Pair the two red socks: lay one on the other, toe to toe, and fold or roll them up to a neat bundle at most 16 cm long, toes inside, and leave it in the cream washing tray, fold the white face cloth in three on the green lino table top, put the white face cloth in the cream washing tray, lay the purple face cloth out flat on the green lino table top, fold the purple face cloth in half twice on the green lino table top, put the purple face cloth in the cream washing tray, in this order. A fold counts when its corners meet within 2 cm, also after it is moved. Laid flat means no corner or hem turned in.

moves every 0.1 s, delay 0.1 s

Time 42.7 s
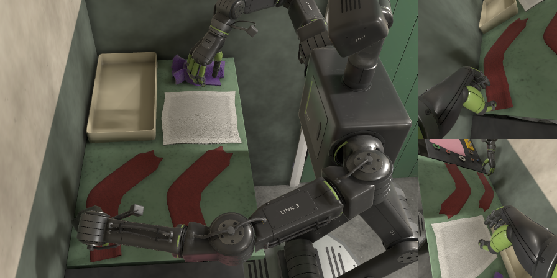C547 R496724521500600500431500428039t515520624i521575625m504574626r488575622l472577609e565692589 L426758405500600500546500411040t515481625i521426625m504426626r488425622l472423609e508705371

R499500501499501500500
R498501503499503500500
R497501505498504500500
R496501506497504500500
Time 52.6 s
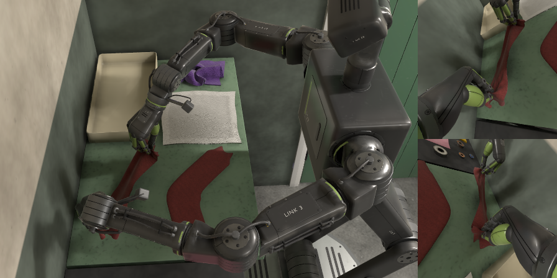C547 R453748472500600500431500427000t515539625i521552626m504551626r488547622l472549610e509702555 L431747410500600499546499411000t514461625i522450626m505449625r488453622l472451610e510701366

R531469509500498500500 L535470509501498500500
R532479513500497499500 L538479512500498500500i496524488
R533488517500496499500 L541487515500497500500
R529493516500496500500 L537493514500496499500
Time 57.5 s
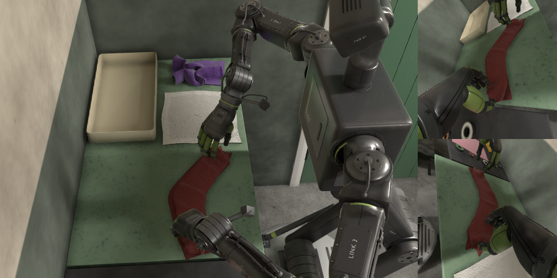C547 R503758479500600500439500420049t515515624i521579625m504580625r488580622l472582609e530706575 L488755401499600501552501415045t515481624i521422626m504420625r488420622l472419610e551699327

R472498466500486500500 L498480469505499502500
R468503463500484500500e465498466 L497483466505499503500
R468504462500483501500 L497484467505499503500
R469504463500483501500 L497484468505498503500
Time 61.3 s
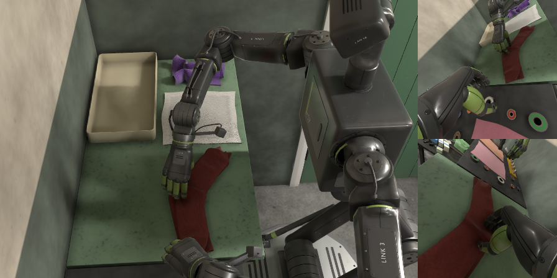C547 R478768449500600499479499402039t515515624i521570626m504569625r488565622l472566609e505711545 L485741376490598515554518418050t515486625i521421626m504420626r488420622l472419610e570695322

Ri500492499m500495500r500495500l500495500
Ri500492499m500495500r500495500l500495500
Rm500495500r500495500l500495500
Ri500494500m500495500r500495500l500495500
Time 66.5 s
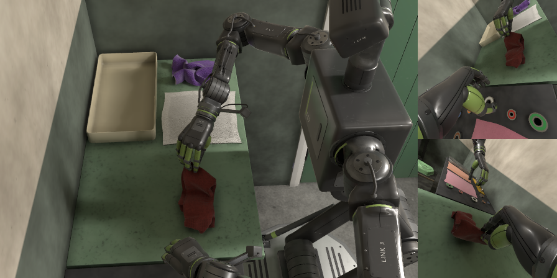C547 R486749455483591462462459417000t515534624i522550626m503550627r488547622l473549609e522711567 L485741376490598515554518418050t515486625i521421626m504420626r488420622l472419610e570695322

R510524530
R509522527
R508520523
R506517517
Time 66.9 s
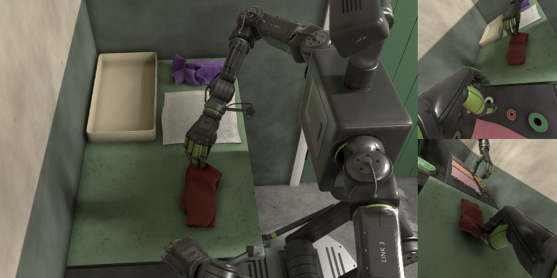C547 R490760468482590461462457418000t515534624i522550626m503550627r488547622l473549609e534711576 L485741376490598515554518418050t515486625i521421626m504420626r488420622l472419610e570695322

R504514512
R502509507
R502505505
hold
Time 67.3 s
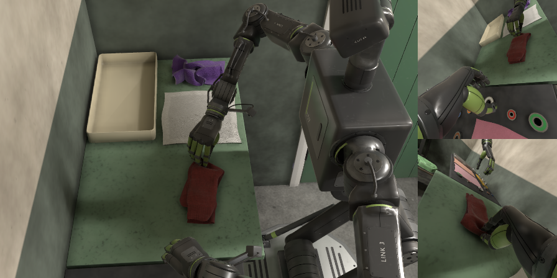C547 R492766473482590461462457418000t515534624i522550626m503550627r488547622l473549609e537711578 L485741376490598515554518418050t515486625i521421626m504420626r488420622l472419610e570695322

R501502502
hold
hold
R501501503t504536482i496477488r500501500l499501500
Rt502523491i498490496m501499497r499510502l497509502
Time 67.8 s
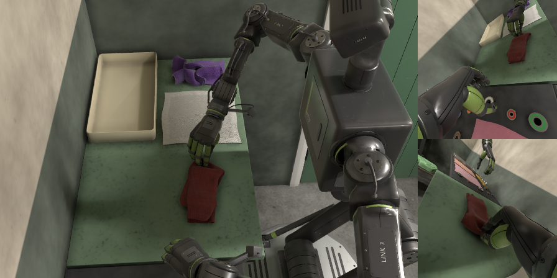C547 R492766473482590461462457418000t516534624i522550626m503550627r488547622l473549609e538710579 L485741376490598515554518418050t515486625i521421626m504420626r488420622l472419610e570695322

R501500503t500495500i500517501m500522500r498528503l497524503
R502499503t499473501i501537501m500532500r498536501l500532501
R501497502t499466501i500536499m500534499r500527499l502526499
R501495501500499500500i499524498m501520499r502512498l501516498
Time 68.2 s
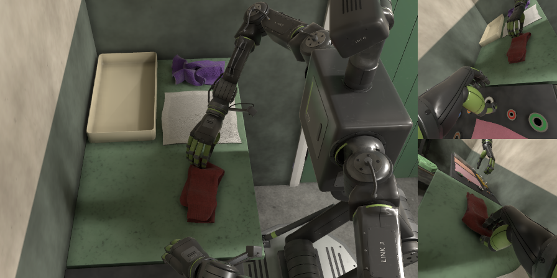C547 R492766474482590461462457418033t515525624i522574627m503574627r485577624l470576612e538710579 L485741376490598515554518418050t515486625i521421626m504420626r488420622l472419610e570695322

R502497503t500477499m501509499r502508498l502511497
R502497503t500480498
R501496503t500483498
R501494503t500487498
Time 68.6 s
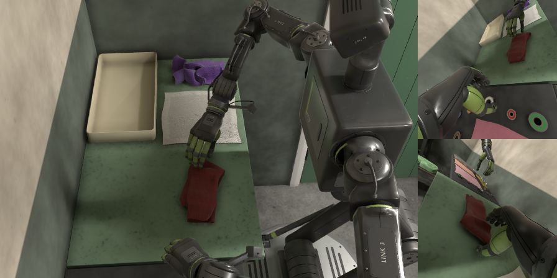C547 R493764475482591461462458418072t515501624i521589625m504588626r488589622l473589609e538707579 L485741376490598515554518418050t515486625i521421626m504420626r488420622l472419610e570695322

R502489502t500493499
R502484501500500500500t500504501
R501486499502499500500t500509502
R501489497504498499500t500509501
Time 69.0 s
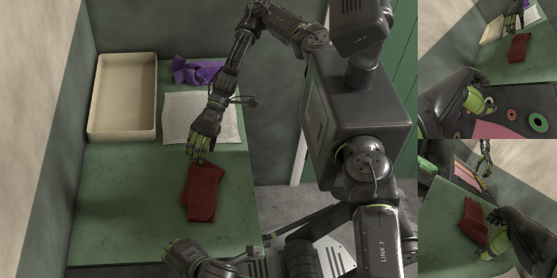C547 R493759475483591462462458417076t515497623i521589625m504588626r488589622l473589609e539705580 L485741376490598514554518418050t515486625i521421626m504420626r488420622l472419610e570695322

R501487492507496497500t500506501e481483491
R500484489509494496500t500503500e475477488
R500484484510491496500e471481483
R501489480511490497500e468485478
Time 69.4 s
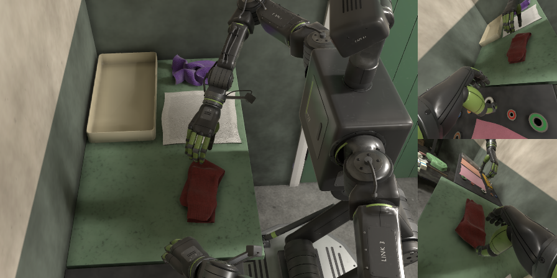C547 R493754472489595471467469411069t515505624i521589625m504588626r488589622l473589609e532698577 L485741376490598514554517418050t515486625i521421626m504420626r488420622l472419610e570694322

R501494475510489498500
R501499472509489499500
R500501471509488499500
R500501471509488499500
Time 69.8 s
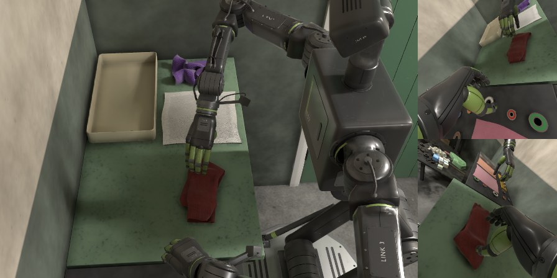C547 R493753461496599485483485403068t515505624i521589625m504588626r488589622l473589609e517693566 L485741376490598514554518418050t515486625i521421626m504420626r488420622l472419610e570694322

R500501472509489499500
R501502474508490499500
R502501481505492499500
R502500489503495499500
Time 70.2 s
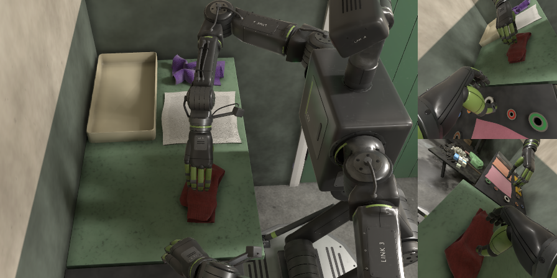C547 R494754449500600498499498400068t515505624i521589625m504588626r488589622l473589609e505690549 L485741376490598515554518418050t515486625i521421626m504420626r488420622l472419610e570694322

R501499496501498500500
hold
R501499501500500500500
hold
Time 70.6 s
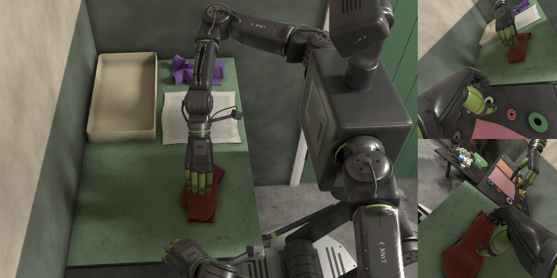C547 R494754447500600500502500400068t515505624i521589625m504588626r488589622l473589609e502690545 L485741376490598515554518418050t515486625i521421626m504420626r488420622l472419610e570694322

hold
R499505501499504500500e500497500
R498512502499508501500e500501500
R497519503500511501500e499507500
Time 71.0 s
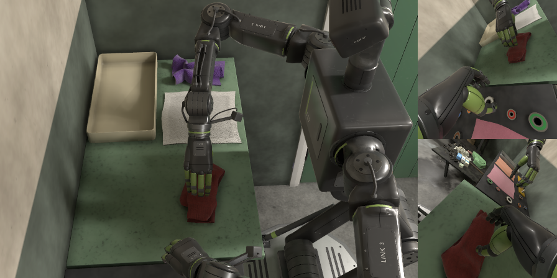C547 R493756447500600499498499400068t515505624i521589625m504588626r488589622l473589609e502689544 L485741376490598515554518418050t515486625i521421626m504420626r488420622l472419610e570694322

R496523503499512500500e499509499
R498521502499509500500e500511499 Le499502500
R500517501e500513500
R501511501e500509499
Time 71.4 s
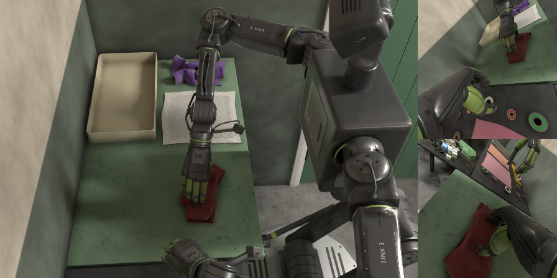C547 R492765448500600499484499401068t515505624i521589625m504588626r488589622l473589609e502693544 L485741376490598515554518418050t515486625i521421626m504420626r488420622l472419610e570695322

R501508501e499504497
R501506501m499500500
Ri501500500
hold
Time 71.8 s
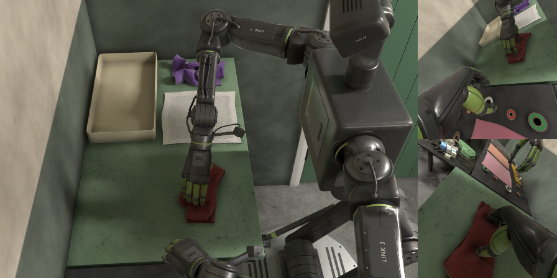C547 R492767447499600498484498401069t515504624i520588625m504588625r488589622l473589609e502695544 L485741376490598515554518418050t515486625i521421626m504420626r488420622l472419610e570694322

Rt501502500
Rt500507500i500494500m500495500r500495500l499496500
R501506503l499496500
R501507503i500494500m500495500r500495500l500498500
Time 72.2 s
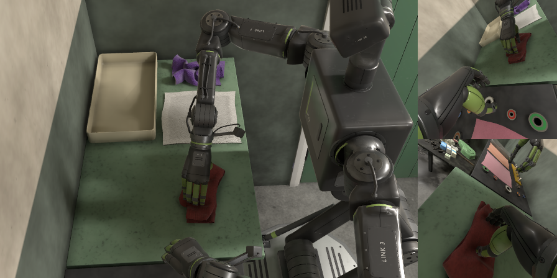C547 R491767447499600498484498401066t515504624i521586625m504586625r488586622l473586610e502695544 L485741376490598515554518418050t515486625i521421626m504420626r488420622l472419610e570694322

R501507503t500507500i500494500m500495500r500495500
Rt500503501r500495500l499503498
Ri500494501m500495501r500495500l499503498
Rr500495500l499508498
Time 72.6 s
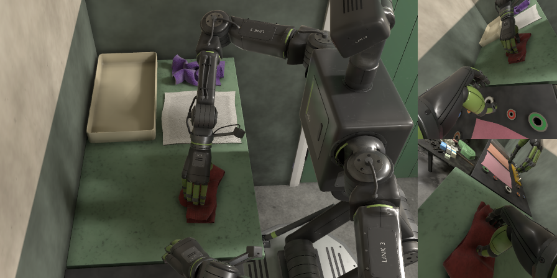C547 R491767447499600498484498401064t514505624i521584625m504583625r488580622l473582611e502695544 L485741376490598515554518418050t515486625i521421626m504420626r488420622l472419610e570694322

R501507504t501501500m500495500r500495500
R501507504m500495500r500495500
Rt500501500i501500500m500495500r500495500
R501507504m500495500r500494500
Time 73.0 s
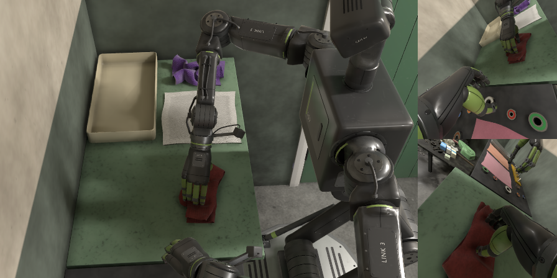C547 R491767446499600497484497401063t515504624i521583626m504581625r488575622l473590609e502695543 L485741376490598515554518418050t515486625i521421626m504420626r488420622l472419610e570694322

Rm500495500r500494500
Rt501509501i500497500m500498500r500504500
R501507504t501525499i500489499m500494499l500499500
Rt503540493i500481497m500490497
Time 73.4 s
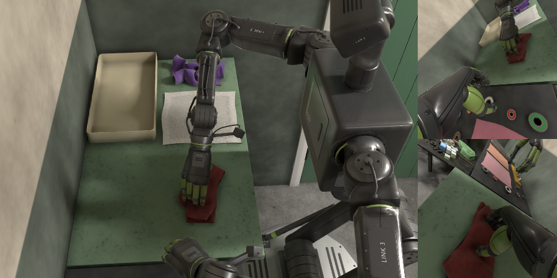C547 R491767446499600497484497401062t515505624i521583625m504581626r488573622l473590609e502696543 L485741376490598515554518418050t515486625i521421626m504420626r488420622l472419610e570694322

Rt503542490i500478496m500488497r500501500l500498501
R501507503t504534488i499478495m500485497r500493500l500497501
Rt502520492i499480495m500486498r500489500
Ri499481496m500487499r500489500l500499500
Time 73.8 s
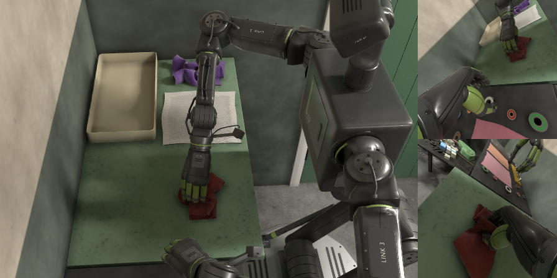C547 R491767446499600497484497401011t517542618i521568623m504568623r488572622l473587610e502696543 L485741376490598515554518418050t515486625i521421626m504420626r488420622l472419610e570694322

Rt502515494i500481496m500488499r500492500
Rt502517492i500481495m500488498r500493499
R501506504t502519491i500480494m500488497r500494499l500499500
Rt502521490i500479493m501488496r500494499
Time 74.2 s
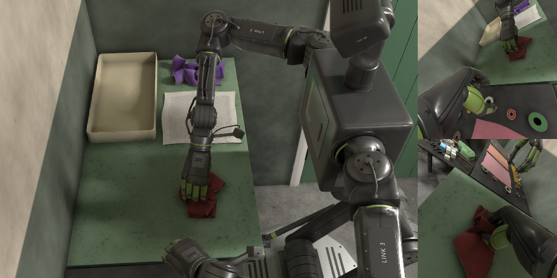C547 R491767446499600497484497401008t517540620i521564624m504563624r488562622l472587610e502696543 L485741376490598515554518418050t515486625i521421626m504420626r488420622l472419610e570694322

Rt502522490m501488496
Rt502523489i499479493m501488496r500496500
Rm500488496r500496500
R502506505t502524488
Ri499478492m500487496r500496499
R501505505t502525488
hold
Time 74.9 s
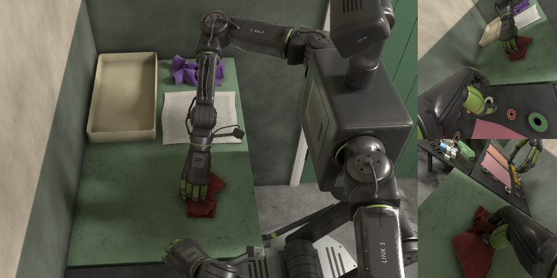C547 R491767446499600497484497401007t517539621i520562625m504560625r487557622l472586610e502696543 L485741376490598515554518418050t515486625i521421626m504420626r488420622l472419610e570694322

Rt502526487i500478491m501487495r500496499
R501502505t503527487i500477491m501486495
R502498505
R502491504t502528486
R502483504m499486494r501496499
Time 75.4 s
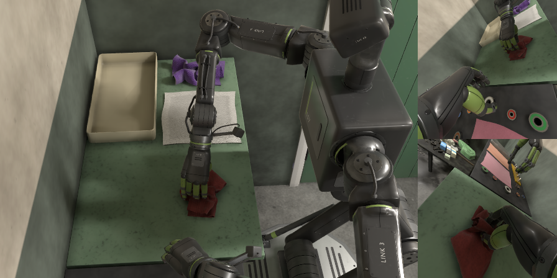C547 R491766447500600498484498401007t519538622i525560625m505559626r487556622l472585610e502695543 L485741376490598515554518418050t515486625i521421626m504420626r488420622l472419610e570694322

R501476503501501500500t501530485
R502475502i495478491
R501476501
R501478501m502486494
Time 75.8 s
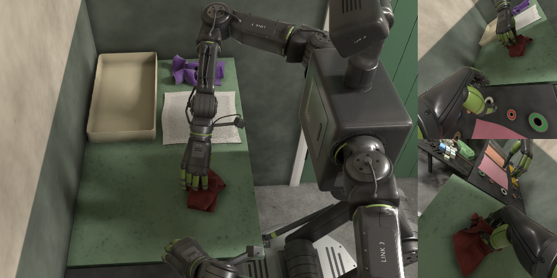C547 R491755448500600499483499402006t519538622i526560626m503558626r487554622l472586610e503689545 L485741376490598515554518418050t515486625i521421626m504420626r488420622l472419610e570694322

R501483502r500497500
R501489502t501531484
R501494501m500486493e500495499
Re500495499
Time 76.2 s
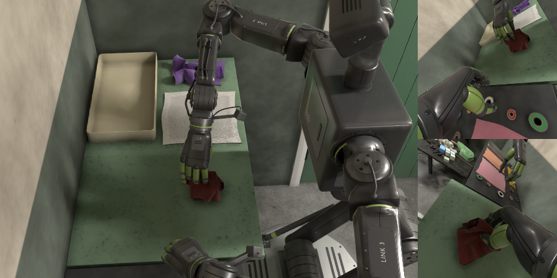C547 R491750448500600500483500401006t520537622i526560626m505558627r487553623l472586610e503686546 L485741376490598515554518418050t515486625i521421626m504420626r488420622l472419610e570694322

hold
Ri494478490
hold
hold
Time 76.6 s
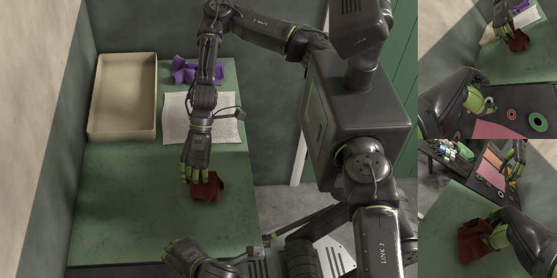C547 R492750448500600500483500401006t520537622i526559626m504558626r487553623l472586610e503685545 L485741376490598515554518418050t515486625i521421626m504420626r488420622l472419610e570695322

hold
R499492504500501500500
R498483507500503500500
R497471511500507500500m501486493
